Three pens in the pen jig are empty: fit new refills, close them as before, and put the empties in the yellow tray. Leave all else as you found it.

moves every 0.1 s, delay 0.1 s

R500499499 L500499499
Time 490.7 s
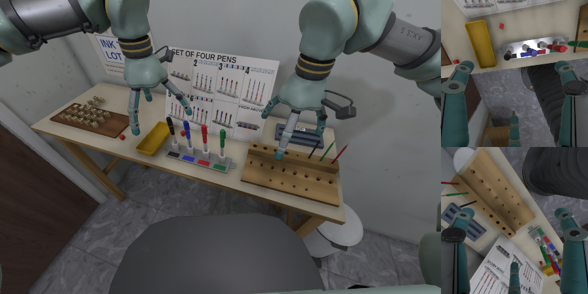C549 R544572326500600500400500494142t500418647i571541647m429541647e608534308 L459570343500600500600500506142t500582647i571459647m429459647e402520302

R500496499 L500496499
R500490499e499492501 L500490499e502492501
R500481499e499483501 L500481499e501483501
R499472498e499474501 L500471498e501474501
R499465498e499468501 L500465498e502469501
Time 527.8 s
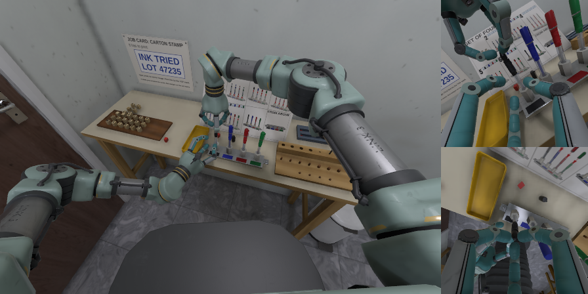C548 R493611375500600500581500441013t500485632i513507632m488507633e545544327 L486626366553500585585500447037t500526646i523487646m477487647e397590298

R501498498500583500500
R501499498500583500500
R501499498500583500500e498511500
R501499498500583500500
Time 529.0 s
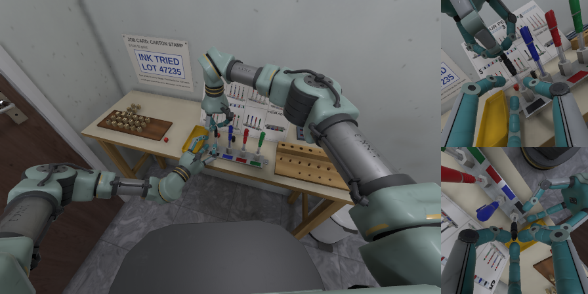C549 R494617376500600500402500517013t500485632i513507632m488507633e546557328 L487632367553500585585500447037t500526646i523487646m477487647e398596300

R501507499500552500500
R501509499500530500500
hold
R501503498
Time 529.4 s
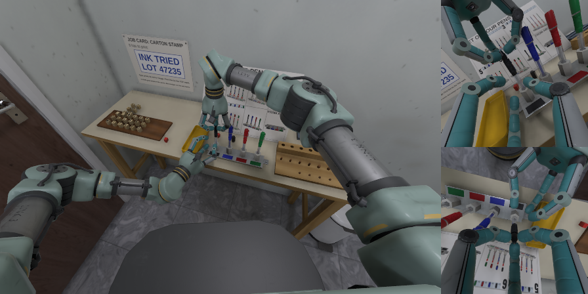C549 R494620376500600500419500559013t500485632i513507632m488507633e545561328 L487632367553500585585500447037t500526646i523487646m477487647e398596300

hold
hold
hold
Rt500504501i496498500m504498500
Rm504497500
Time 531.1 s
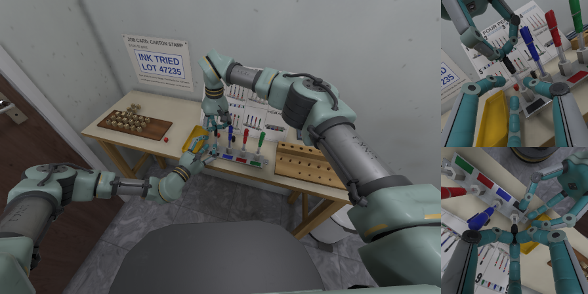C549 R494619376500600500400500497007t500489632i510506632m491506632e546558328 L487632367553500585585500447037t500526646i523487646m477487647e398596300

R501498498500417500500
R501498499500417500500
R501498498500417500500
R501498498500417500500
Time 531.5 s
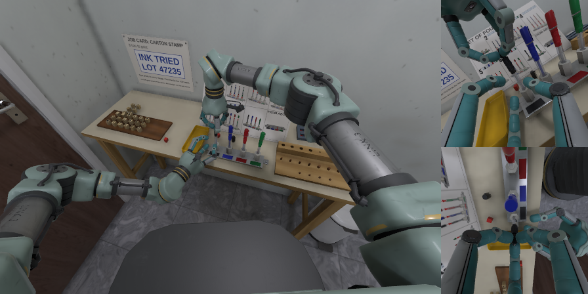C549 R494619376500600500440500420007t500489632i510506632m491506632e546554328 L486632367553500585585500447037t500526646i523487646m477487647e398596300

R501499498500417500500
R501499498500417500500
R501499498500417500500e495499500
R501499498500417500500
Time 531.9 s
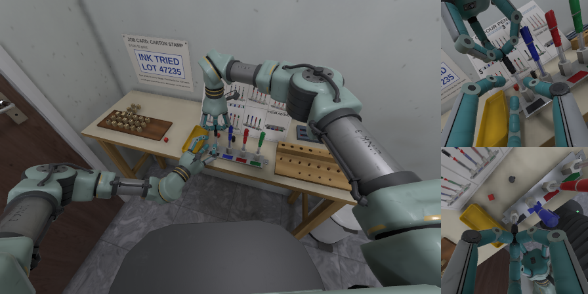C549 R494619376500600500524500403007t500489632i510505632m491506632e546552328 L487632367553500585585500447037t500526646i523487646m477487647e398596300

R501499499500417500500
R501499499500417500500
R501499498500417500500
R501499498500417500500
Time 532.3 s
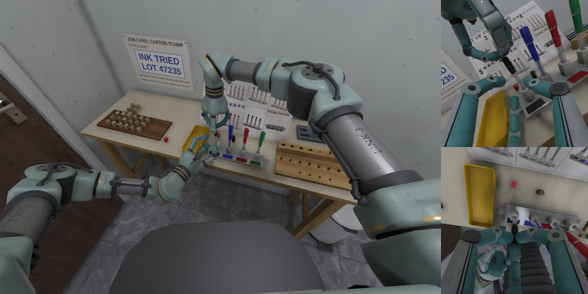C548 R493613375500600500591500459007t500489632i510505632m491506632e544544327 L486626366553500585585500447037t500526646i523487646m477487647e397590298

R502499498500417500500
R501498498500417500500
R502498498500417500500
R501498499500417500500
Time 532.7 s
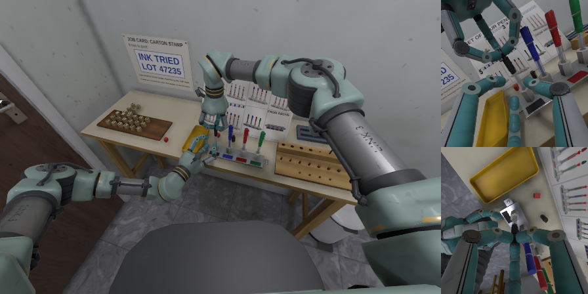C548 R493613375500600500589500545007t500489632i510505632m491506632e544543326 L486626366553500585585500447037t500526646i523487646m477487647e397590298

R501499499500419500500
R501501499500428500500
R501503498500441500500t500508494i489494491m511493491
R501503498501461500500t500503498i496498497m504497497
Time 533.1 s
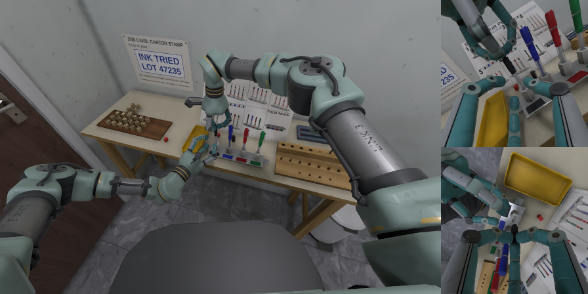C548 R493613375500600500529500596007t500489632i510505632m491506632e543542326 L486626366553500585585500447037t500526646i523487646m477487647e397590298

Rt500499500i501500500m499500500
Rt500498500i502501500m498501500
R502499498500498500500t500497500i502501500
Rm499501500
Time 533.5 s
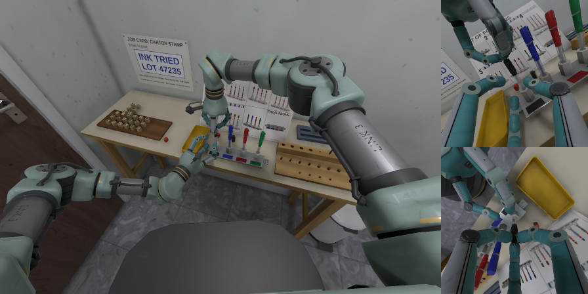C548 R493614375500600501512499599011t500487632i512507632m489507632e544542326 L486626366553500585585500447037t500526646i523487646m477487647e397590298

R501498498500502500500m499501500
R501494499500514500500
R501489499500529500500
R501489499500549500500
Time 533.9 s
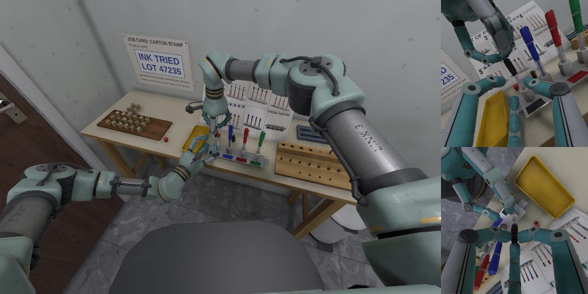C548 R493613375500600500523500597013t500485632i512507632m488508632e544541326 L486626366553500585585500447037t500526646i523487646m477487647e397590298

R501492498500565500500m499500500
R501496498500575501500i501501500e500508501
R501498498500580501500
R501499498500582500500
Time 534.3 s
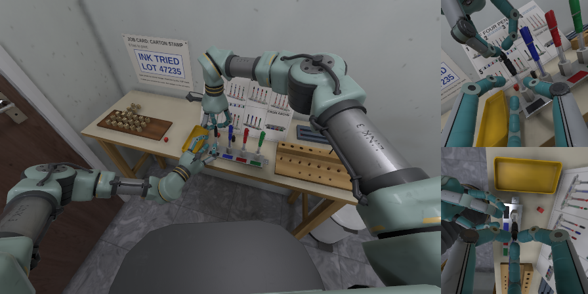C548 R493611375500600500582500557014t500485632i513507632m487508632e544542326 L486626366553500585585500447037t500526646i523487646m477487647e397590298

R501499498500583500500
R501499498500583500500
R501499498500583500500
R502499499500583500500
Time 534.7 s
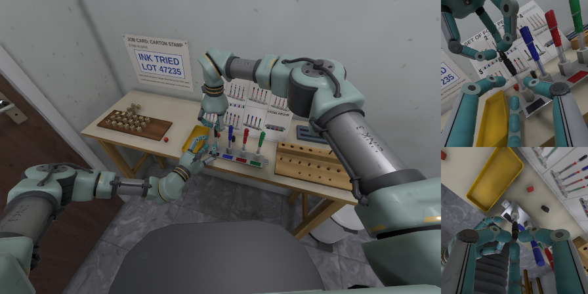C548 R493611375500600500596500472014t500485632i513508632m487508632e544543327 L486626366553500585585500447037t500526646i523487646m477487647e397590298

R502498499500583500500
R502498499501583500500
R501499498501583500500
R501499498500583500500
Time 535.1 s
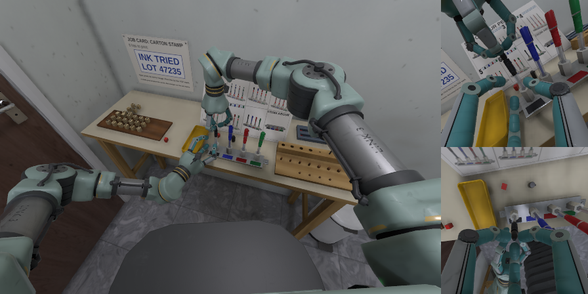C548 R493611375500600500538500407014t500485632i513508632m487508632e545545327 L486626366553500585585500447037t500526646i523487646m477487647e397590298

R501499498500583500500e497512500
R501499498500583500500
R501499498500583500500
R501498498500583500500
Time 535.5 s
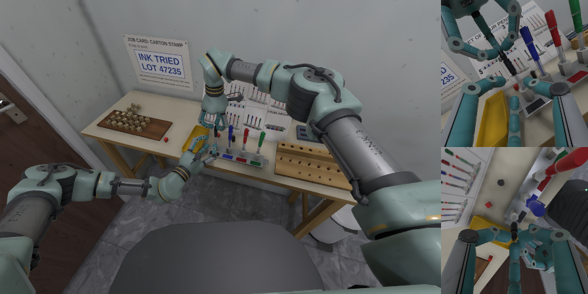C548 R493611375500600500452500413014t500485632i513508632m487508632e545548327 L486626366553500585585500447037t500526646i523487646m477487647e397590298

R501499498500583500500
R501499498500583500500
R501499498500583500500
R501498499501583500500
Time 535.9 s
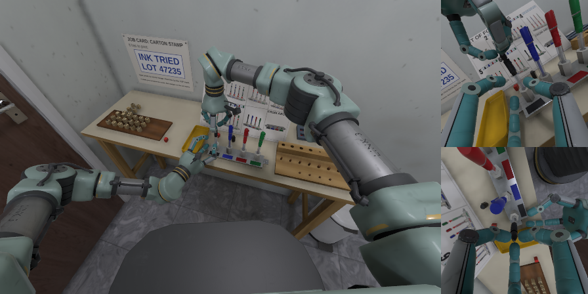C548 R493611375500600500401500483014t500485632i513508632m487508632e545550327 L486626366553500585585500447037t500526646i523487646m477487647e397590298

R501500499500580500500
R501504499500562501500
R501508498500541501500
R501508498500521500500
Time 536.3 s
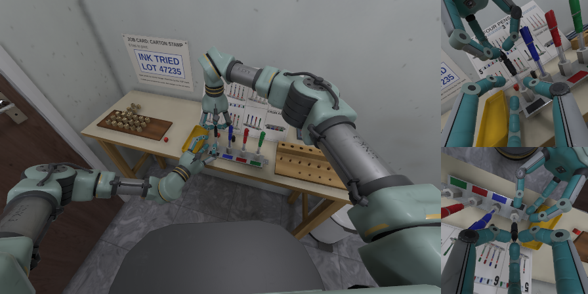C548 R493612375500600500415500553014t500485632i513508632m487508632e545553327 L486626366553500585585500447037t500526646i523487646m477487647e397590298

hold
hold
hold
hold
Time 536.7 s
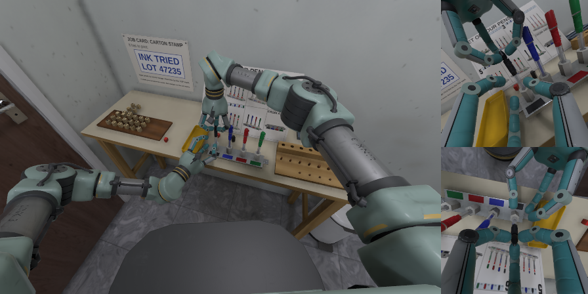C548 R493614375500600500420500560014t500485632i513508632m487508632e545554327 L486626366553500585585500447037t500526646i523487646m477487647e397590298

Rt500504500i497498500m503498500
Ri496498500m504497500
Rt500504500i496498500
Rt500499500i499500500m501500500
Rt500504497i494496495m506497495
Rt500509494i488493490m512493490
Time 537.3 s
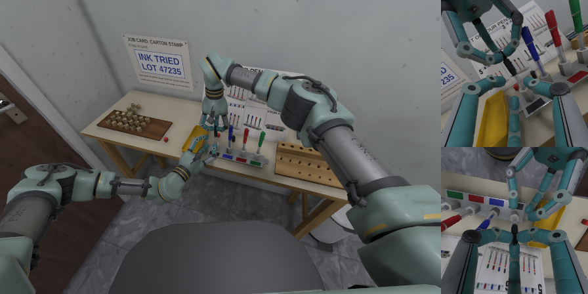C548 R493614375500600500420500560009t500488633i511507633m489506633e545554327 L486626366553500585585500447037t500526646i523487646m477487647e397590298

Rt500512492i485491487m515491487
R501496498501496500500i486492488
R501494498501489500500
R501494498500470500500
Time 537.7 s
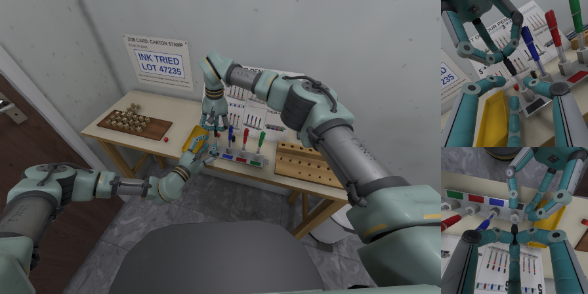C548 R493614375500600500419500558007t500489632i510506632m490506632e545554327 L486626366553500585585500447037t500526646i523487646m477487647e397590298

R501495498500449500500
R501497498500433500500
R501498498500426500500
R501498499500423500500
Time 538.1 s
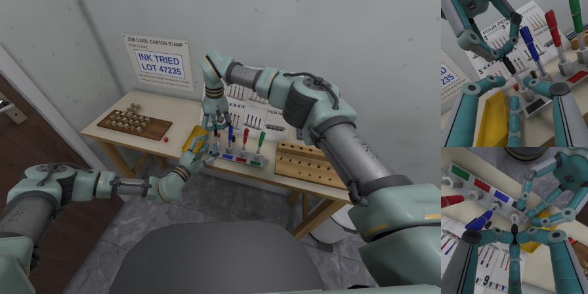C548 R493613375500600500400500510007t500489632i510506632m490506632e546551327 L486626366553500585585500447037t500526646i523487646m477487647e397590298

R501498499500422500500
R501498498500422500500e495498501
R501498498500421500500
R501498498500421500500
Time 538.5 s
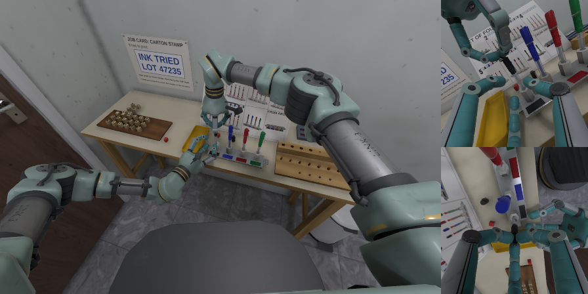C548 R493613375500600500426500433007t500489632i510506632m490506632e545549327 L486626366553500585585500447037t500526646i523487646m477487647e397590298

R501498498500421500500
R501498498500422500500
R501498498500422500500
R501499498500422500500
